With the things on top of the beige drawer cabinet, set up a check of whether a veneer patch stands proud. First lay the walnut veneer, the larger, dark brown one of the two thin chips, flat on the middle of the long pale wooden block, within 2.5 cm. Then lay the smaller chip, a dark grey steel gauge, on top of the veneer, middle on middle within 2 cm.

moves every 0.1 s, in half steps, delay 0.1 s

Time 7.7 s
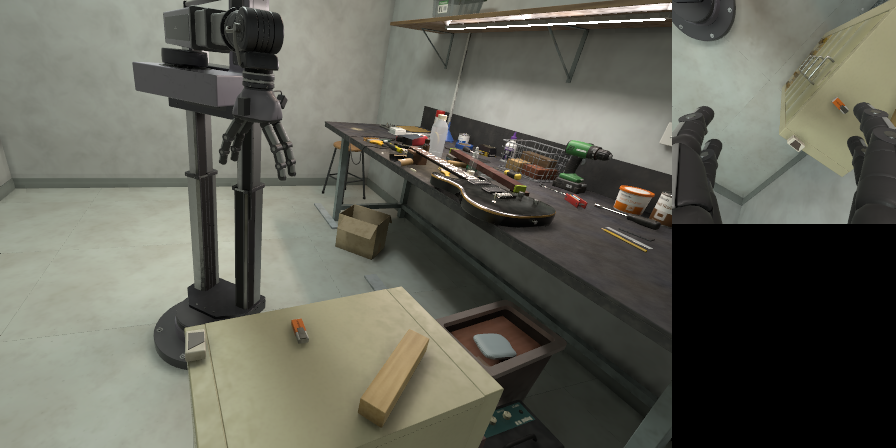C526 R467556430500600500590500457126t518426647i518574647m482574647r482426647e453494452

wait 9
R501500498498502499500
R498500490490514493500t500506500i500494500m500494500r500506500
R497498479482528487500t500512500i500489500m500489500r500511500
R496494462478546480500t500511500i500489500m500489500r500511500
R495492451479560479500t500509499i500490499m500490499r500511499
R493490443481566475500t500506500i500489500m500489500r500511500
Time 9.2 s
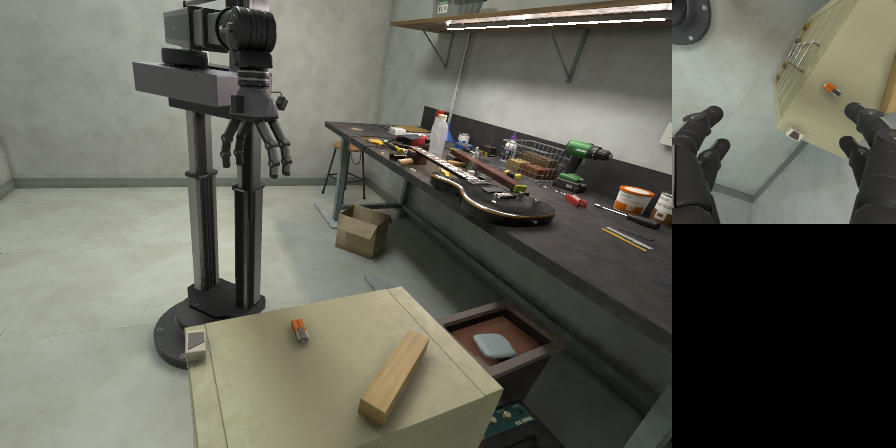C526 R466555426507599489580488442111t518437647i518564647m482564647r482436647e449494454

R492486440482568473500t500505500i500489500m500489500r500511500
R491484442485566472500t500506500i500488500m500488500r500512500
R491484442488566470500t500507500i500489498m500489498r500511498
R490482439491566469500t500508500i500489494m500489494r500511494
R487482440492564467500t500508500i500488488m500488488r500512487
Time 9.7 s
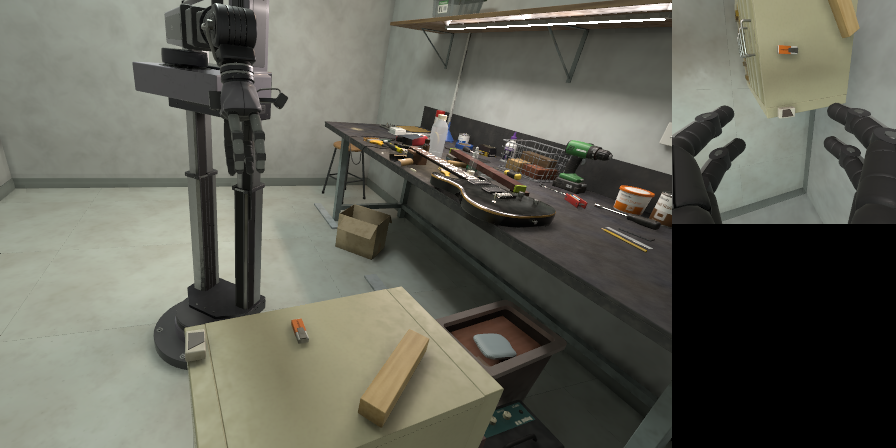C526 R464552410517593468530464411084t518447647i518547646m482547646r482453646e442494452

R486482439495564466500t500508498i500487486m500487486r500512486
R486482439497564465500t500509494i500489490m500489490r500511490
R484484438499562466500t500509491i500490495m500490495r500511495
R481486439501560467500t500510487i500491498m500491498r500509498
R478488440503560466500t500511489i500494499m500494499r500506499
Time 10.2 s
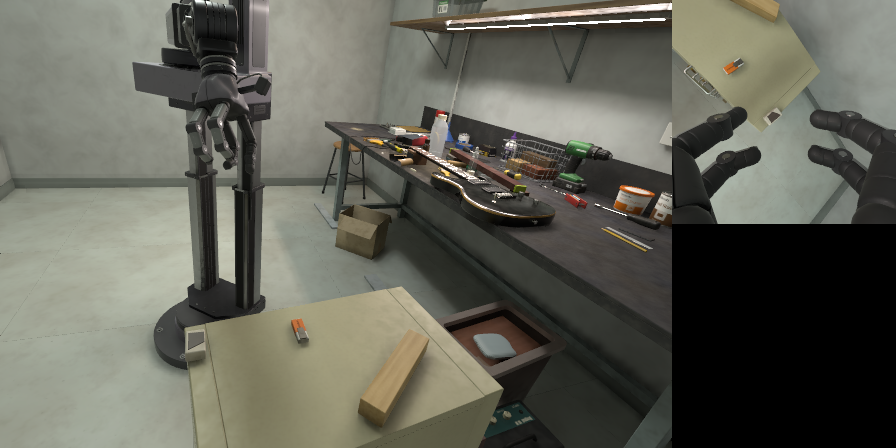C526 R461547394521586454468461414052t518461641i518529631m482529631r482472631e437494446

R478492440508560466500t500509493i500496500m500496500
R477494439509560464500t500508497i500498500m500498500
R478494445508558466500t500507499r500501500
R478494451506554470500t500501499i500495498m500495498r500506498
R479496456507548472500t500501500i500500499m500500499r500501500
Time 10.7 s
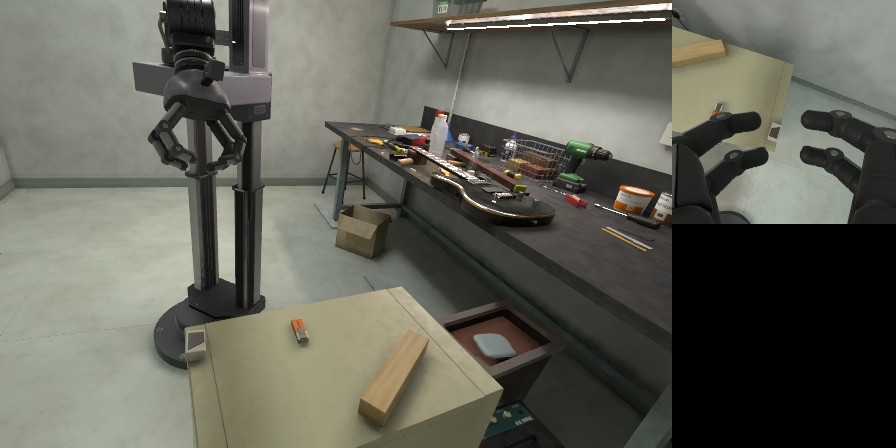C526 R455545379520582447420483443031t518475630i518522631m482522631r482477630e433494435

R486496466504536478500t500501500i500498499m500498499r500502500
R489498477503524486500t500503501i500502501m500502501r500498501
R495498488501512494500
hold
hold
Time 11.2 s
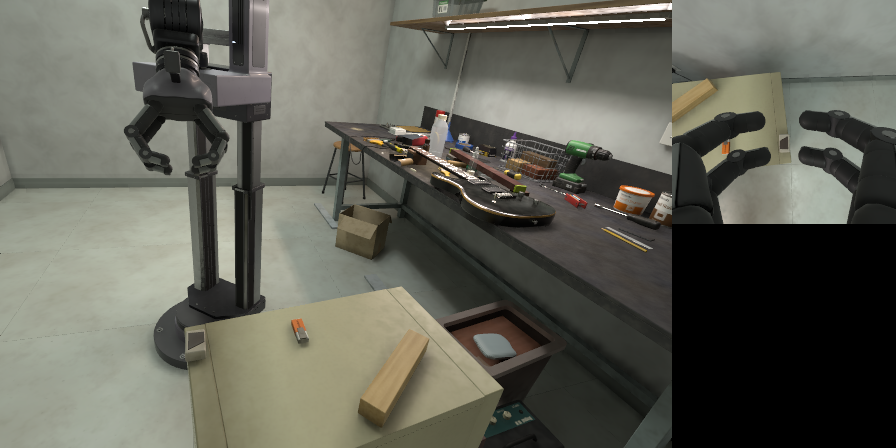C526 R451544371519581445405500468027t518478631i518521630m482521630r482479630e431494429

R499500502500500500500
hold
R500504500
R501512498e500512500
R500522500e500522500
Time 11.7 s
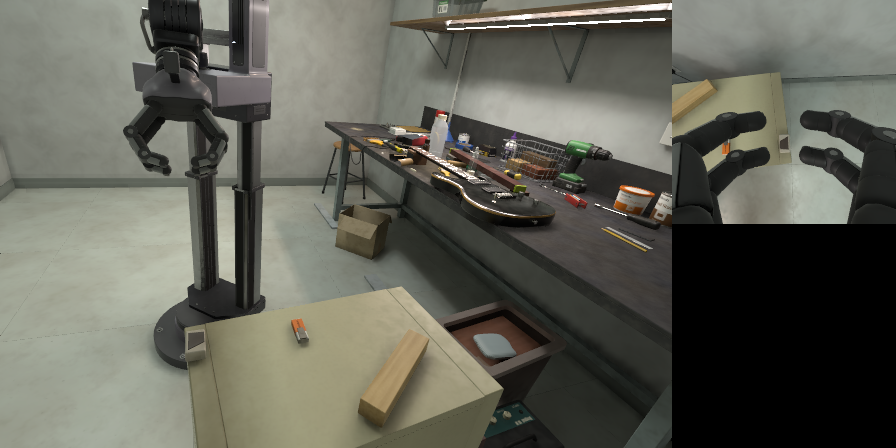C526 R451545371519581445405500468027t518478631i518521630m482521630r482479630e431495429

R500530500e499530502
R500538500e500538500
R500546500e499542497
R500554500e500548496
R500560500e502546492
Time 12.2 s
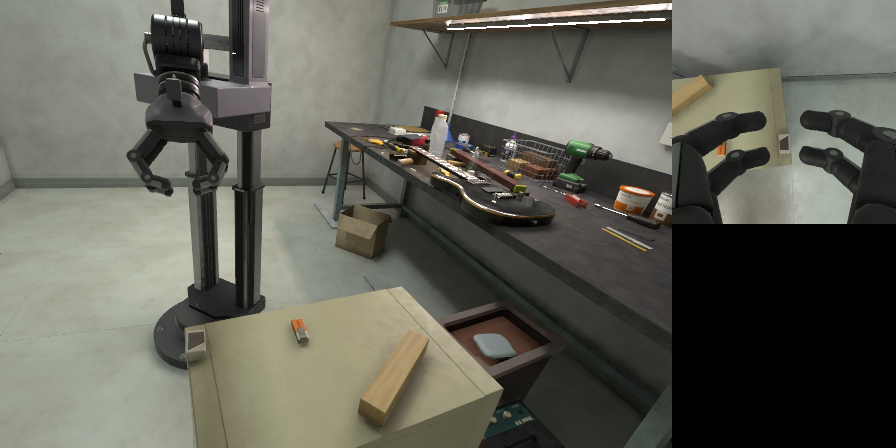C526 R451555371519581445405500468027t518478631i518521630m482521630r482479630e431505429

R500560500e501546494
R500558500e500546496
R500554500e500546500
R500552500e500546500
R500556500e500548500
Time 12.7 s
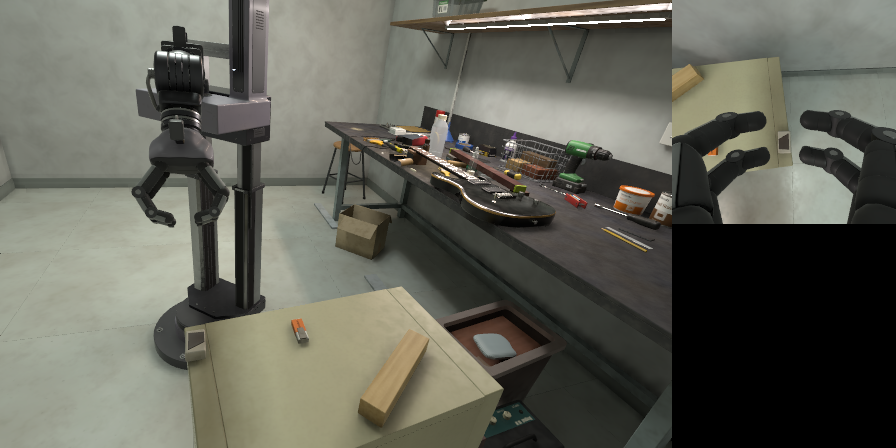C526 R451567371518582446405500468027t518478631i518521630m482521630r482479630e431515428

R500556500e501546498
R500556500e499546497
R500556500e500546500
R500556500e500546500
R500556500e500548500
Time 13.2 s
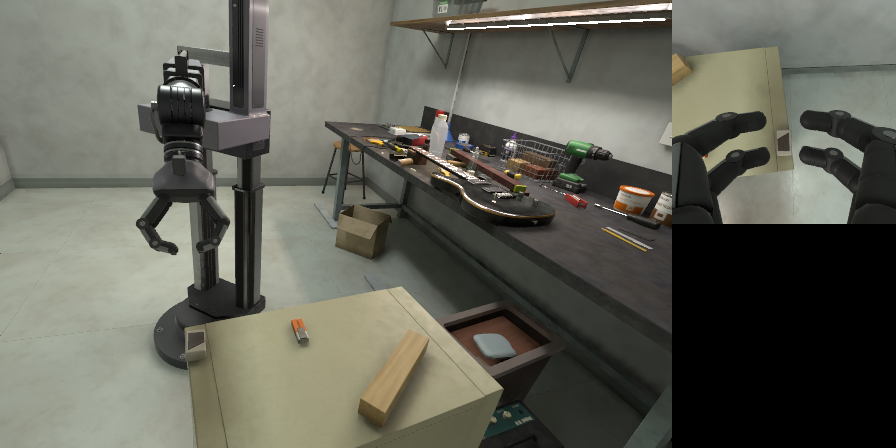C526 R451581371518582446405500468027t518478631i518521630m482521630r482479630e431530428

R500556500e500546500
R500556500e500548500
R500556500e500548500
R500554500e499546502
R500556500e500546500
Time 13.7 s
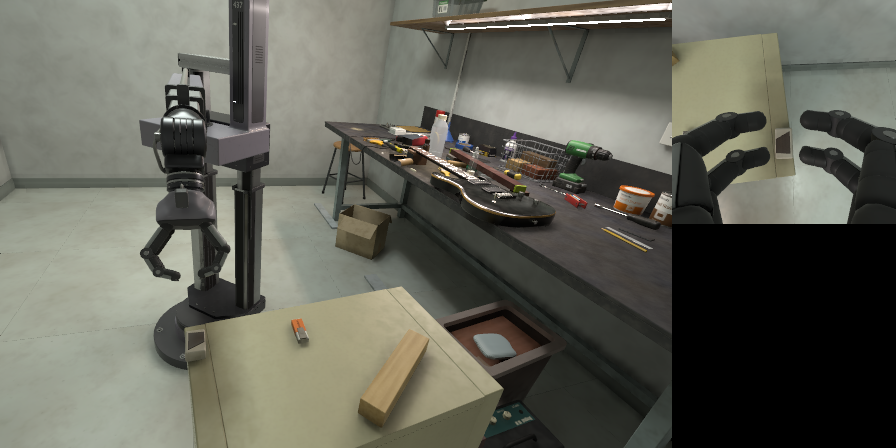C526 R451592371518582446405500468027t518478631i518521630m482521630r482479630e431540428

R500554500e500548500
R500554500e500546500
R500554500e500546500
R500554500e498546499
R500556500e498546499
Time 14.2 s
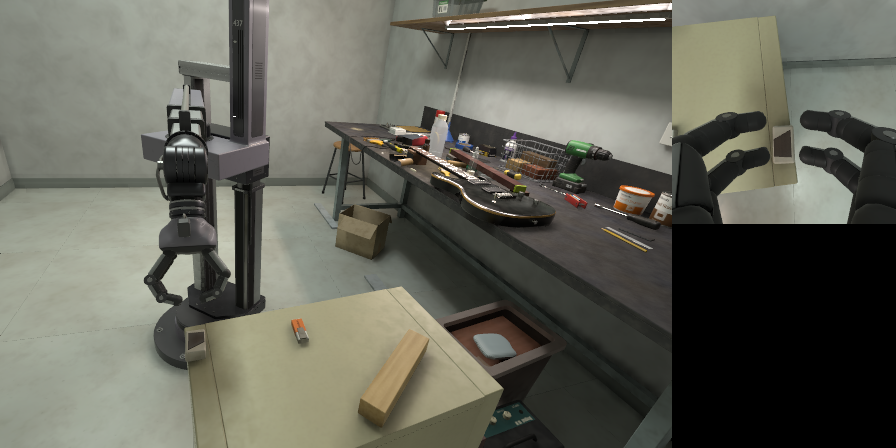C526 R451604371518582446405500468027t518478631i518521630m482521630r482479630e431553428

R500554500e500548500
R500550500e499546502
R500544500e497548505
R500534500e497538505
R500522500e498524504
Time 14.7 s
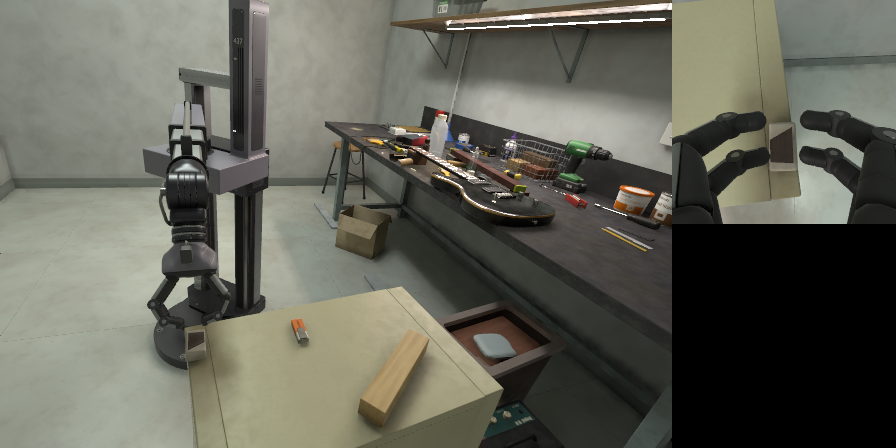C526 R451616371519581445405500468027t518478631i518521630m482521630r482479630e431565429

R500510500e499510502
hold
hold
hold
R503504499504500502500
R506510496508498502500
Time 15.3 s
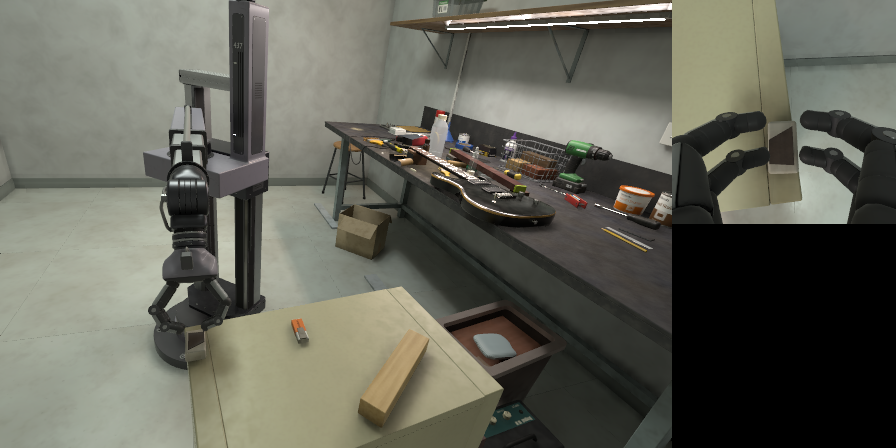C526 R451618371519581445405500468027t518478631i518521630m482521630r482479630e431568429

R508514497512498504500
R506516496513498504500
R504514497513500504500
R502514496513500504500
R501514498513500504500
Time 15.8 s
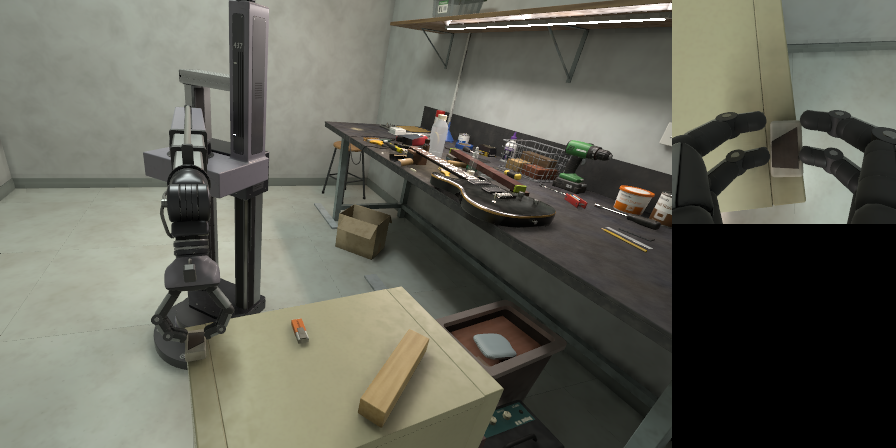C526 R453622371517587453406500467027t518478631i518521630m482521630r482479630e434568423

R501512498511500505500
R500506500507500504500
R500502500
hold
hold
Rt500506500i500495500m500495500r500505500
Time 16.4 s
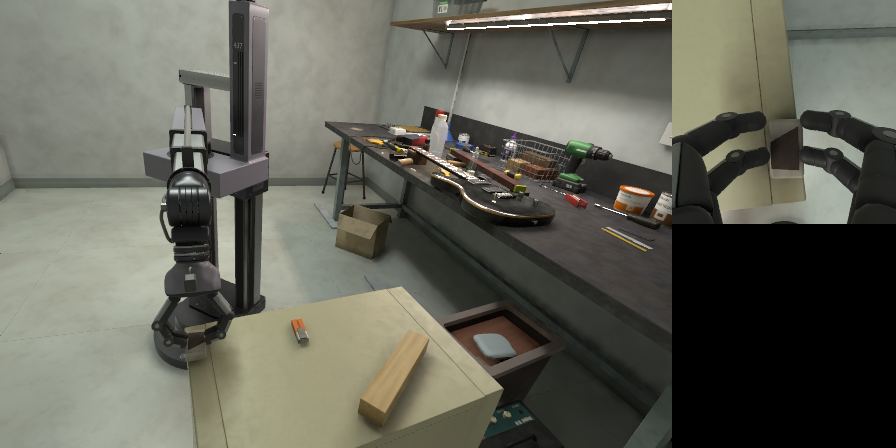C526 R453624371514590459406500467027t518478631i518521630m482521630r482479630e435568419

hold
Ri500495500m500495500
Rt500500499i500498499m500498499r500502499
Rt500501498i500496498m500495497r500505497
Rt500502497i500494496m500492495r500508495
Ri500495497r500508496
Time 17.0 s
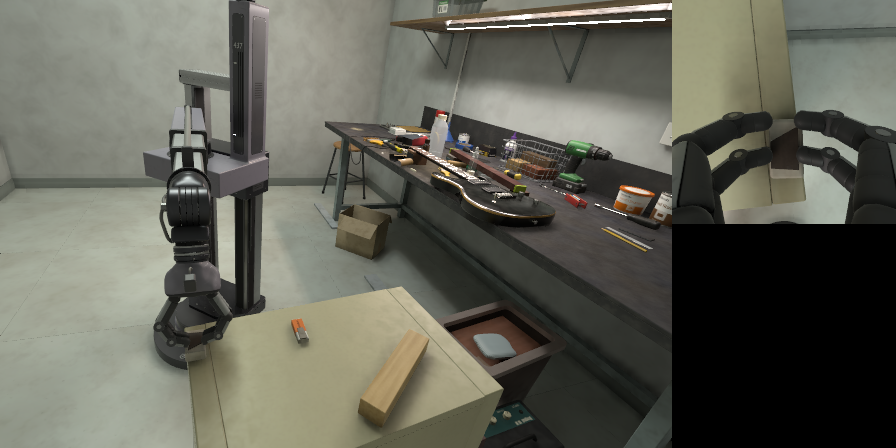C526 R453624371514590459406500467016t518483630i518516630m482519631r482481631e435568419

Rm500492496
Rt500501500i500499500
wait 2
R500496500i500501500
R500488500t500499501m500493497r500507497e500488500
R500480500i500501501e500480500
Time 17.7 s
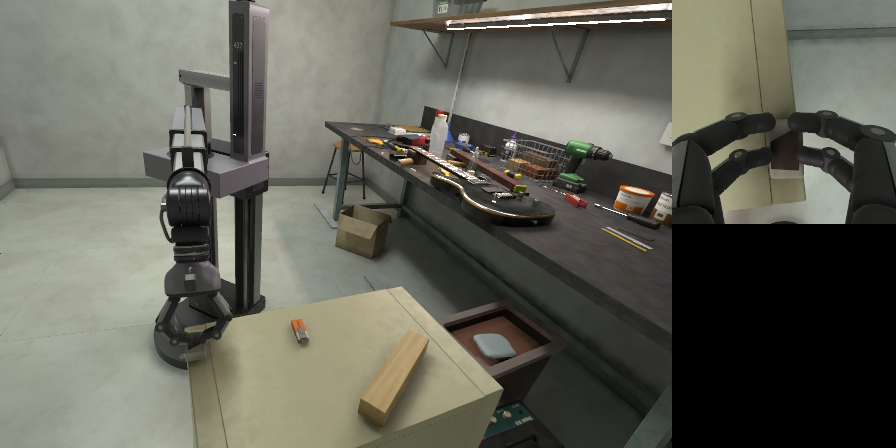C526 R453624371514590459406500467009t518486628i518511627m482519631r482481630e435568419

R500480500i500501501m500494497r500506497e500480500
Rt500499500i500501501
Ri500501500
Ri500501500
hold
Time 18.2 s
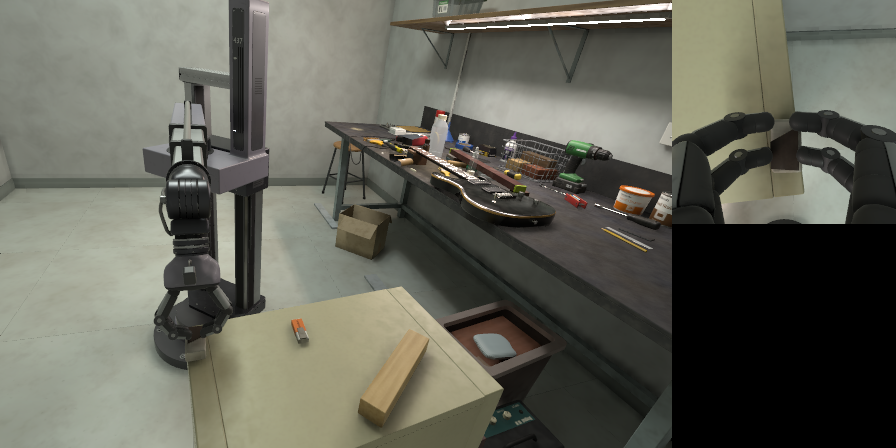C526 R453621371514590460406500467012t518485629i518513628m482519631r482481630e435565419

Rm500493497
R506496501495498497500t500501500i500499500r500507497
R520486501487496496500
R542480501479492492500
R567478500479486492500
R587484496486482493500
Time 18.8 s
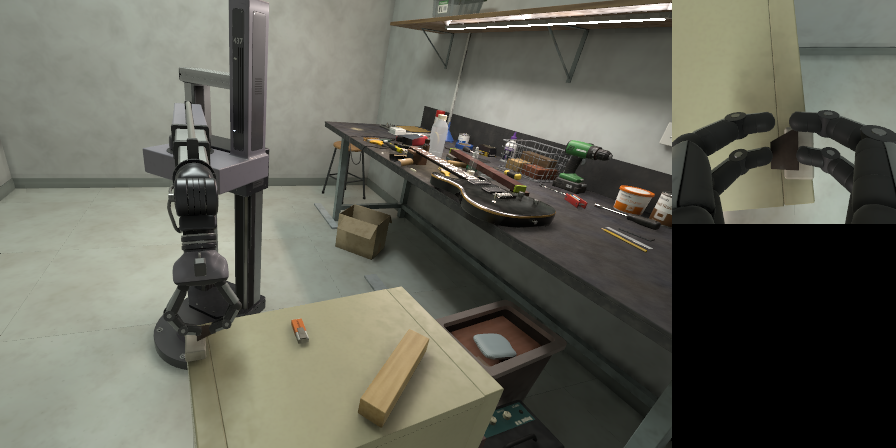C526 R461617370521584450408500461011t518486629i518512628m482519631r482481630e439565424

R599490493493480496500t500499500
R606496493498478499500i500501500r500506497
R608500493500478500500m500494497
R608500493501478498500
R608500493501478498500i500500499m500493497r500507497
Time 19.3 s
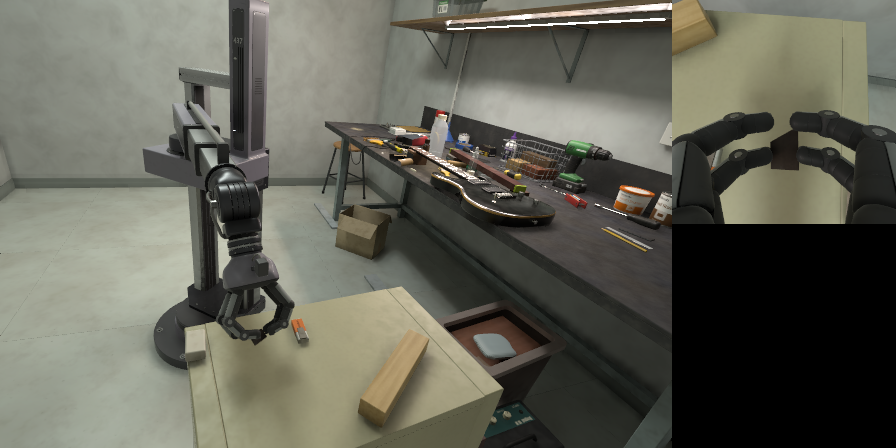C526 R485616368530583452415499447012t518485629i518513628m482519631r482481630e453565421

R606500494500478500500t500501500
R606500493500476500500i500499500
R606500493500478500500i500499500m500492496
R606500493501478498500
R608500493501478498500m500493497
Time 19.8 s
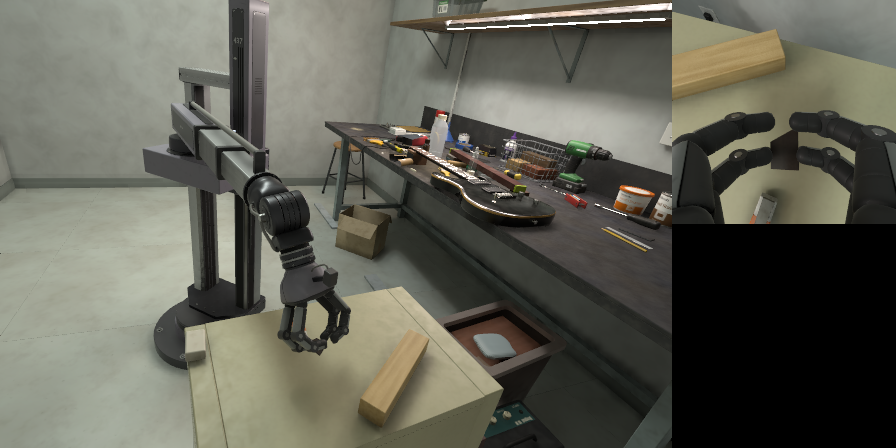C526 R513616366538583459427500431011t518486629i518512627m482519631r482481631e474565414

R606500493500478500500
R603500495498478499500t500499500i500501500
R597498494498480499500
R583502494502482501500m500494497r500506497
R565510494505486507500
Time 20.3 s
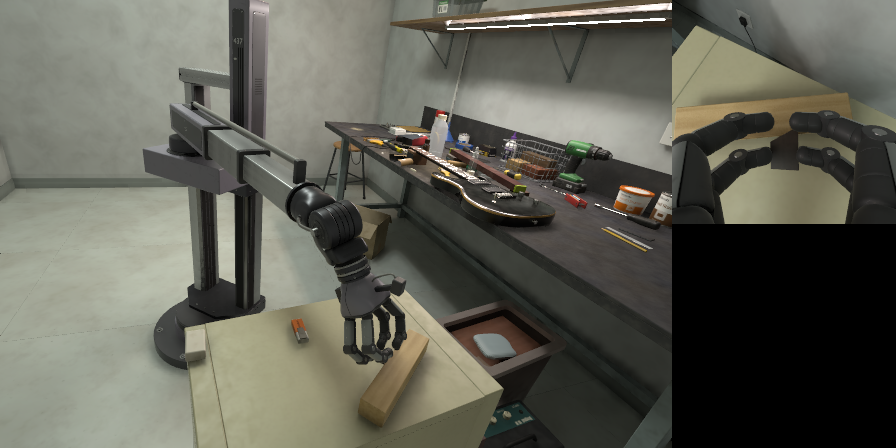C526 R539616365545583467442499419012t518485629i518513627m482519631r482481631e495565406

R545516495510492512500m500493497r500507497
R526518497509496513500t500501500i500499500
R510516498509498513500
R503512499506500510500
R501508498505500507500
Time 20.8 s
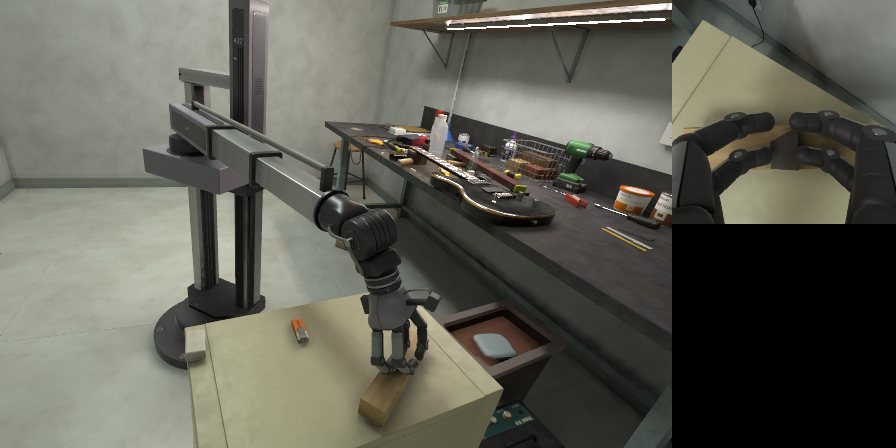C526 R547620364538589476446500416011t518485629i518512627m482519631r482481631e508565399

R500504500
Ri500501500
Rt500499500
Rr500506497
Ri500501500m500495497r500505497
Rt500495501i500506502m500500499r500500499
Rt500490503i500512503m500506500r500494500
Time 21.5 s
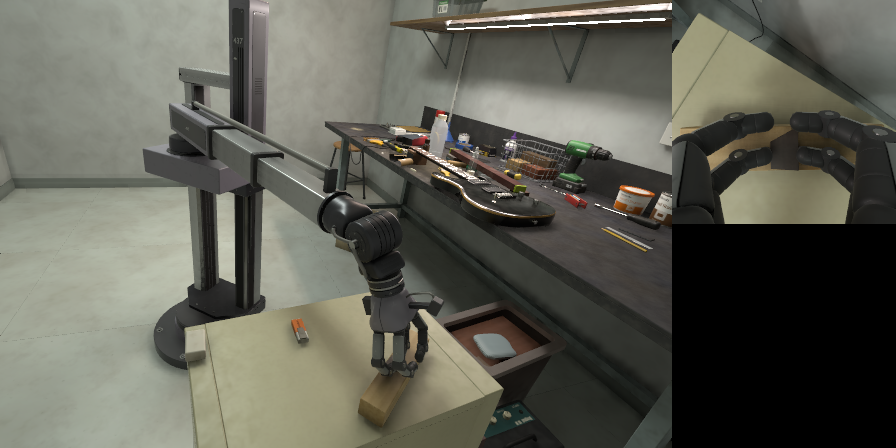C526 R547621364537590477446500416013t518485629i518513628m482519630r482481630e510565398

Rt500488503i500514503m500509500r500491500
hold
hold
hold
Rt500500499
hold
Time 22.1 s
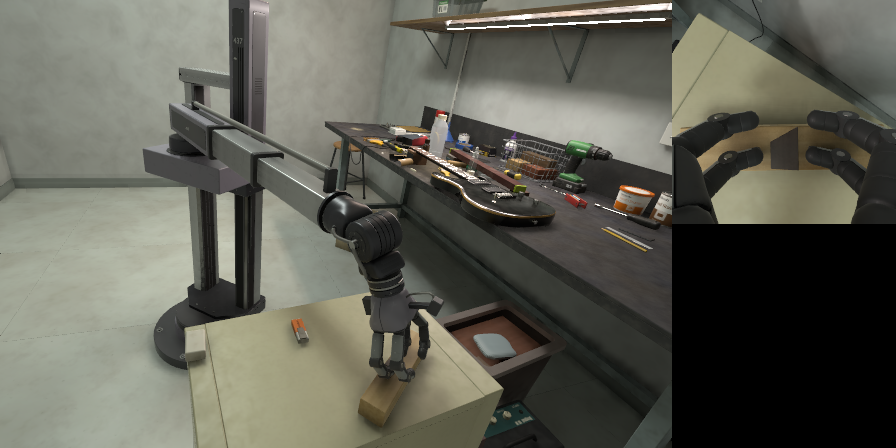C526 R547620364537590477446500416040t518472632i518528631m482528630r482472630e510565398

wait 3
R497490501495500493500t500506500i500495500m500495500r500505500
R491480504488502483500t500511500i500489500m500490500r500510500
R475476510486508479500t500512500i500488500m500488500r500512500
R461478516489516481500i500495500m500490500r500510500
R442484523491524487500t500504500i500495500m500495500r500505500
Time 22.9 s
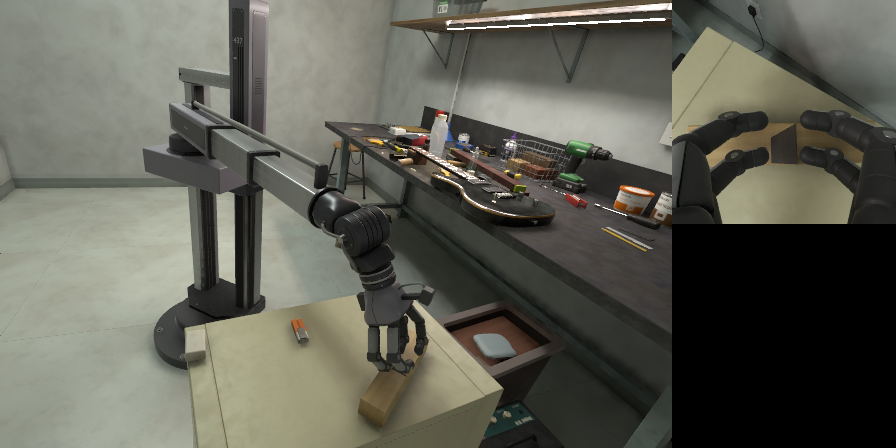C526 R545617365544585471445500417022t518482631i518519631m482520630r482480630e504565403

R428488529493530492500t500494499i500497499m500499499r500501499
R420494534497534496500t500497498i500492497m500495498r500505498
R421498532500534500500t500501500i500498500m500499500r500501500
R422500531500534500500t500502500i500499500m500499500r500501500
R422500531500534500500t500504499i500497499m500496499r500504499
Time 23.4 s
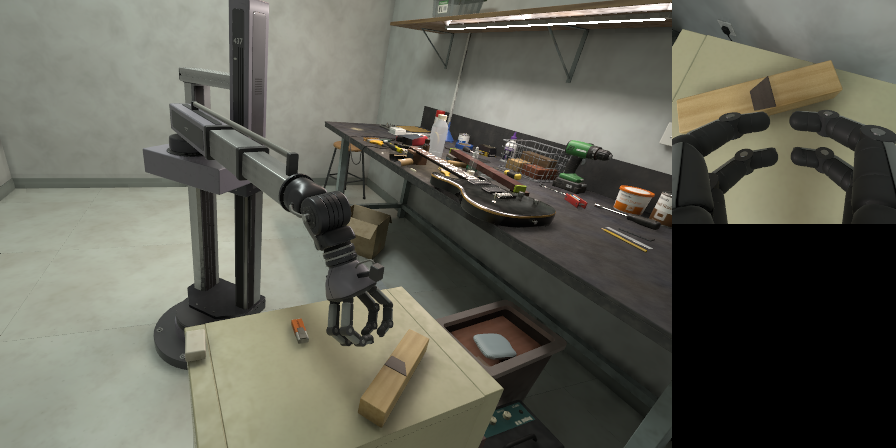C526 R528615372539581456425500434014t518482630i518512629m482513629r482487629e489565419

R421502532500534500500t500500501i500501501m500500501r500500501
R421500532499532502500t500502499i500498499m500498499r500502499
R428500529499530502500t500501501i500503501m500503501r500497501
R438500525500526500500
R455500518502520501500
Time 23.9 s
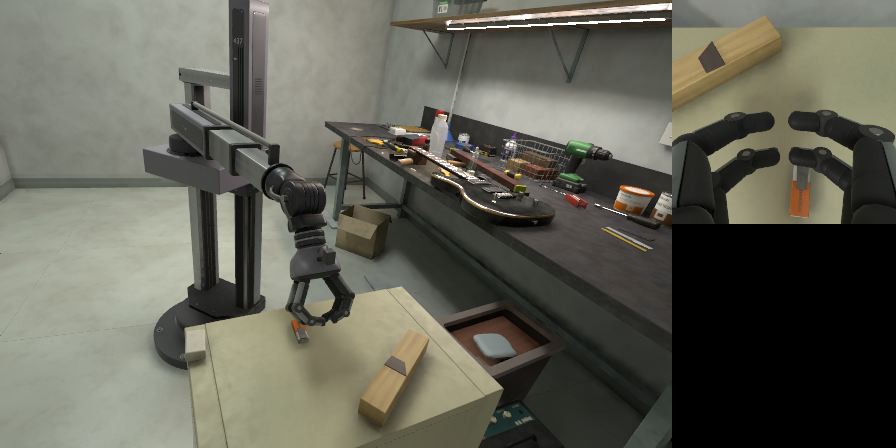C526 R506615380524580445408500460011t518486630i518512630m482512630r482487630e476565435

R470500512502514501500m500501501r500499501
R486500506
R495502502
hold
hold
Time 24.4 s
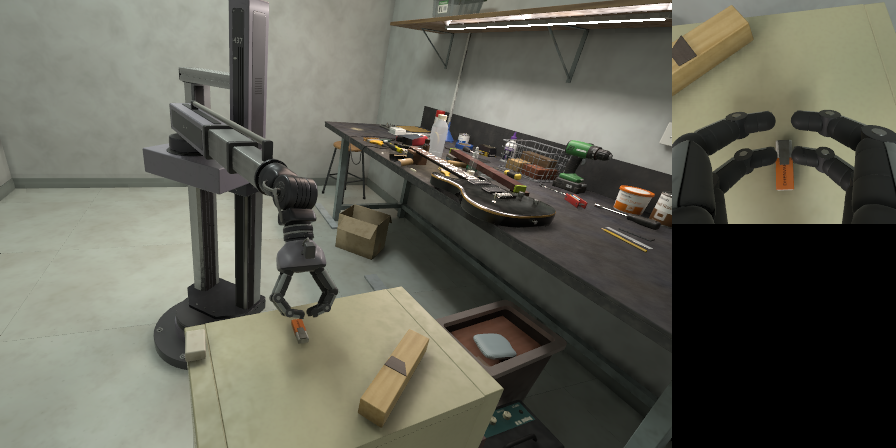C526 R500615383519581444405500467012t518486630i518514630m482514631r482486631e474565437

hold
R500510500e501512503
R500524500e501526503
R500536500e501538503
R500534500e499534502
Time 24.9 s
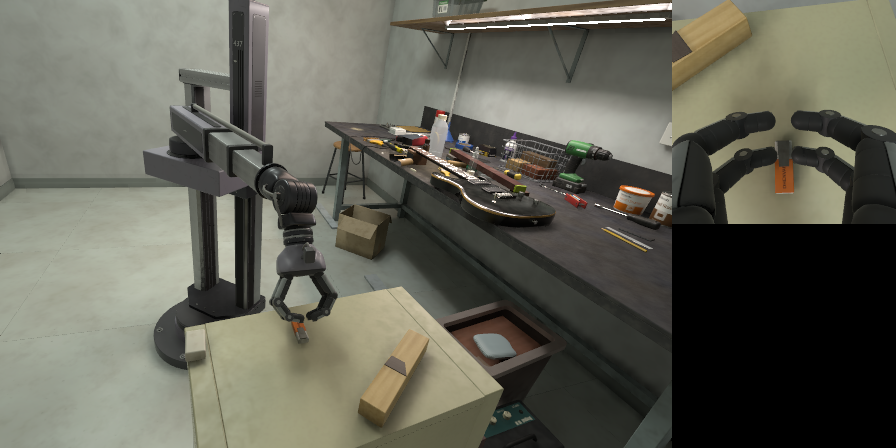C526 R500618382519581444405500467012t518486630i518514630m482514631r482486631e474567437

R500520500e499522502
Re499506502
hold
hold
hold
R501508503505498503500
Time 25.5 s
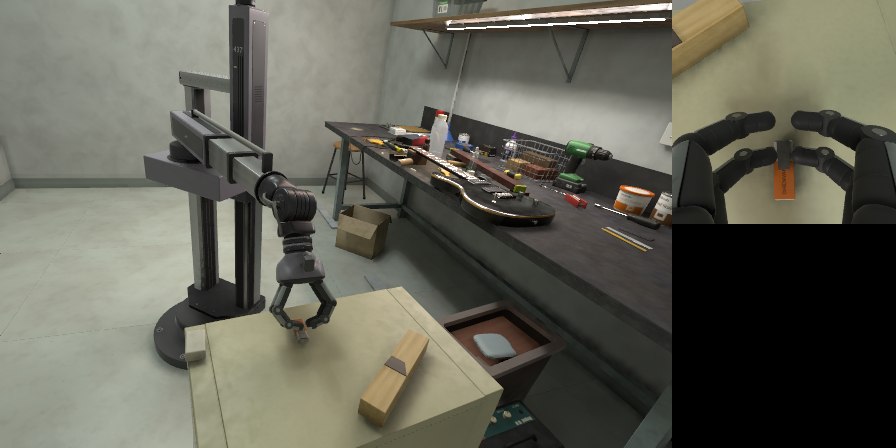C526 R500621382519581444405500467012t518486630i518514630m482514631r482486631e474571437

R502516505511498505500
R504520502517498506500
R502520501517500506500
R499518497515500505500
R499514497513500504500
